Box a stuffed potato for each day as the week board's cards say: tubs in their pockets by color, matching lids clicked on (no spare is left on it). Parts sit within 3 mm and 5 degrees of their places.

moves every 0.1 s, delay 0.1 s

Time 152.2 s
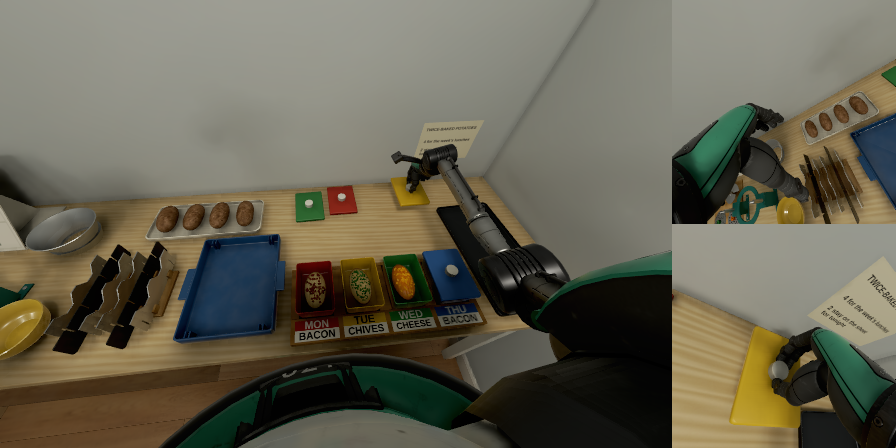C551 R569627394500600500517500599021t515532624i524569625m506566625r490541557l478541552e582586284 L384528316501600500521500402096t515512623i521394624m504394625r487393622l472396602e378535229 E488550

R472492452
R471497451r499501499
R472500451499500501500
R472501451
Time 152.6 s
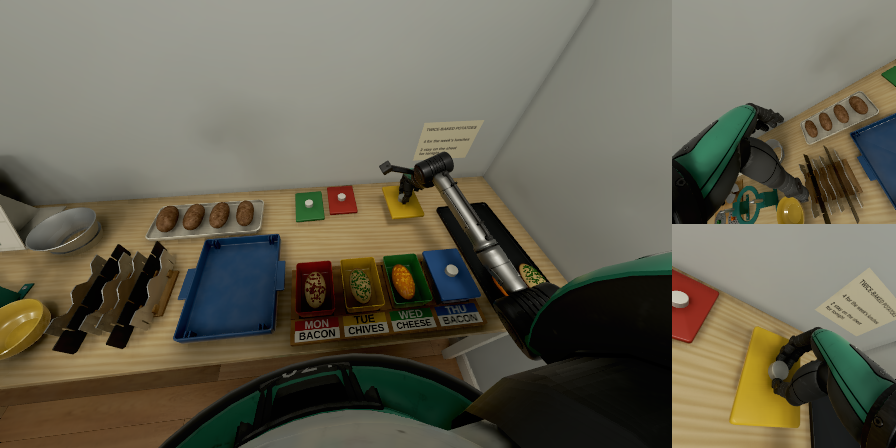C551 R557623373501600500517499599021t515532624i524569625m506566625r490542556l478542551e586593270 L384528316501600500521500402096t515512623i521394624m504394625r487393622l472396602e378535230 E488550

R471500451
R471500451
R472501451
R472501451
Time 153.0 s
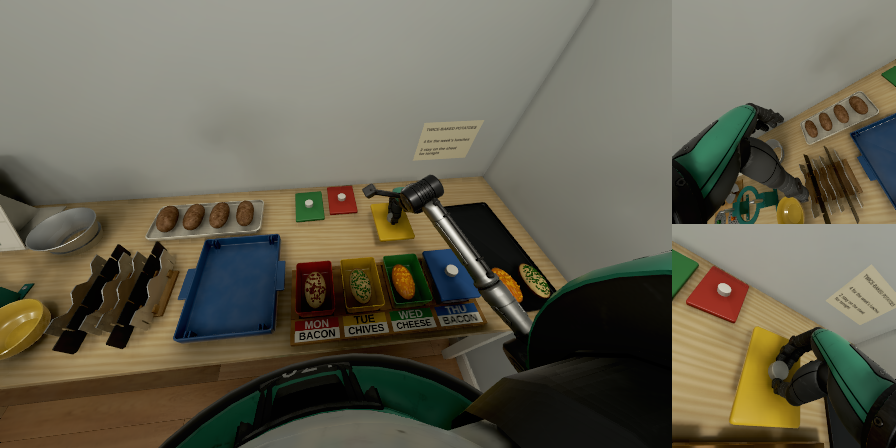C551 R547623355500600500517500599021t515532624i524569625m506566625r490543556l478542551e586596260 L384528316501600500521500402096t515512623i521394624m504394625r487393622l472396602e378535230 E488550

R472501451
R471501451
R471501451e497502475
R473502454
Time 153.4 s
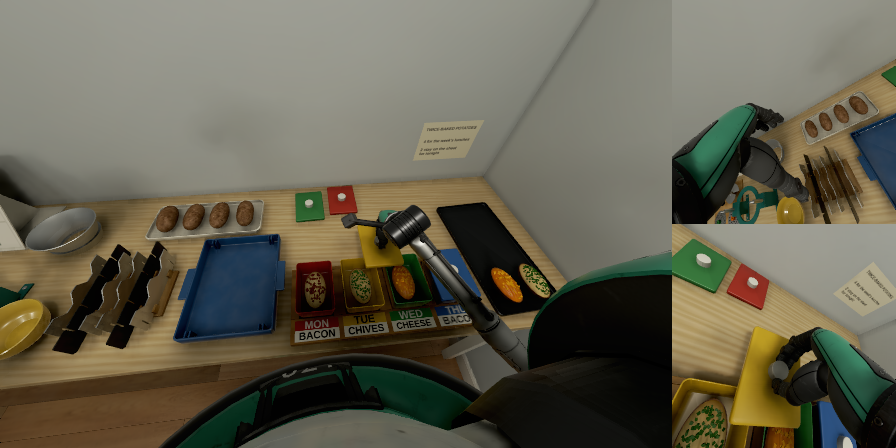C551 R535624334500600500517500599021t515532624i524569625m506566625r490543556l478542551e585599247 L384528316501600500521500402096t515512623i521394624m504394625r487393622l472396602e378535230 E488550

R476503458
R481504466
R486505476
R492505487
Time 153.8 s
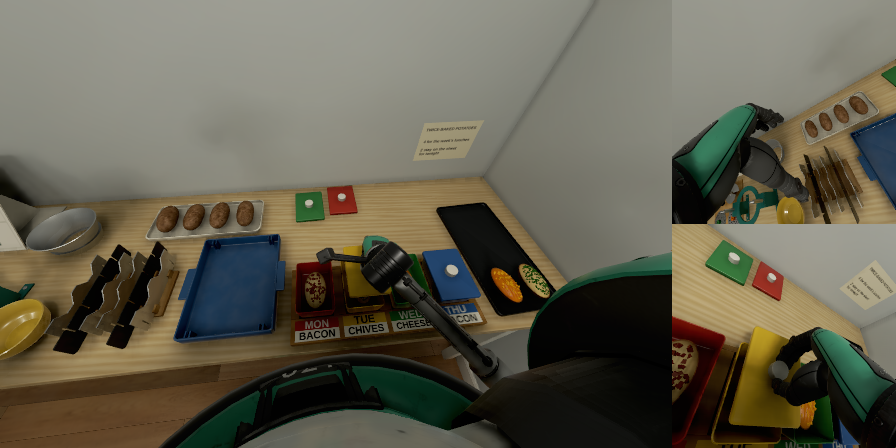C551 R525625316501600500517499599021t515532624i524569625m506566625r490543556l478542551e584599237 L384528316501600500521500402096t515512623i521394624m504394625r487393622l472396602e378535230 E488550

R497503495499500500500
hold
hold
R500501499498500500500
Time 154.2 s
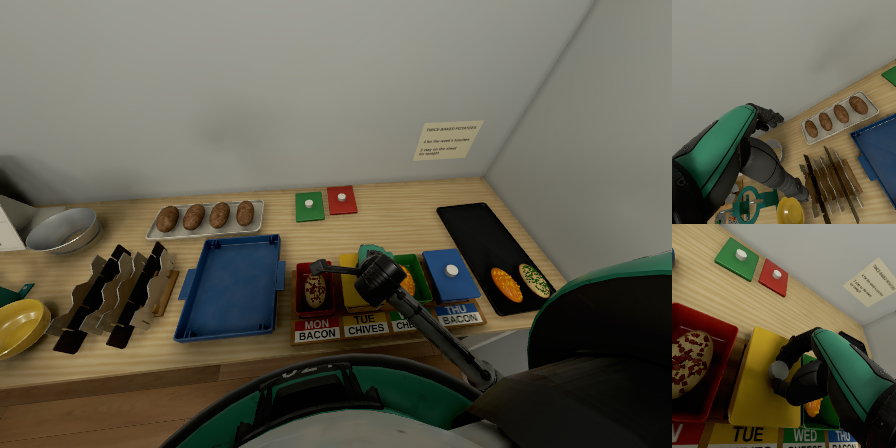C551 R523626313501600500517500599021t515532624i524569625m506566625r490543556l478542551e583599235 L384528316501600500521500402096t515512623i521394624m504394625r487393622l472396602e378535229 E488550

R499503498497500499500
R499504499
R500504500
R500504500
